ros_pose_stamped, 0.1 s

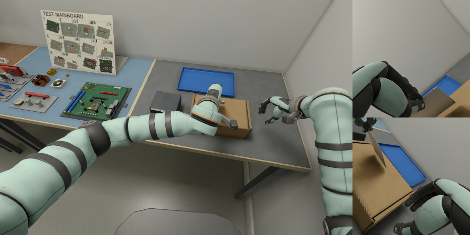R 495 -282 147, 3 14 -99, 98 21 6, 32, tips 13 16 105, 18 60 106, 3 61 106. L 539 -107 185, 53 -22 -82, -82 11 -56, 0, tips 13 -25 103, 17 -32 101, 4 -34 103. Base. Camera 122 4 607, 60 5 -80, 7 -100 -1
right_pose: {position: {x: 0.4951, y: -0.2816, z: 0.1468}, orientation: {x: -0.626, y: -0.776, z: -0.064, w: 0.034}}
right_gripper: {position: 0.0319}
right_thumb: {thumb_x: 0.0129, thumb_y: 0.0162, thumb_z: 0.1048}
right_index: {index_x: 0.0180, index_y: 0.0600, index_z: 0.1057}
right_middle: {middle_x: 0.0034, middle_y: 0.0612, middle_z: 0.1058}
left_pose: {position: {x: 0.5388, y: -0.1069, z: 0.1853}, orientation: {x: -0.614, y: 0.731, z: -0.265, w: 0.139}}
left_gripper: {position: 0.0000}
left_thumb: {thumb_x: 0.0133, thumb_y: -0.0253, thumb_z: 0.1032}
left_index: {index_x: 0.0167, index_y: -0.0321, index_z: 0.1014}
left_middle: {middle_x: 0.0041, middle_y: -0.0341, middle_z: 0.1028}
base: {forward: 0.0000, left: 0.0000, turn_left: 0.000}

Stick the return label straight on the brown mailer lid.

right_pose: {position: {x: 0.5155, y: -0.2693, z: 0.1451}, orientation: {x: -0.574, y: -0.810, z: -0.106, w: 0.050}}
right_gripper: {position: 0.0244}
right_thumb: {thumb_x: 0.0129, thumb_y: 0.0192, thumb_z: 0.1048}
right_index: {index_x: 0.0179, index_y: 0.0565, index_z: 0.1057}
right_middle: {middle_x: 0.0034, middle_y: 0.0562, middle_z: 0.1058}
left_pose: {position: {x: 0.5536, y: -0.1317, z: 0.1853}, orientation: {x: -0.659, y: 0.696, z: -0.249, w: 0.138}}
left_thumb: {thumb_x: 0.0161, thumb_y: -0.0489, thumb_z: 0.0931}
left_index: {index_x: 0.0144, index_y: -0.0201, index_z: 0.0935}
left_middle: {middle_x: 0.0044, middle_y: -0.0297, middle_z: 0.1002}
base: {forward: 0.0000, left: -0.0001, turn_left: 0.000}
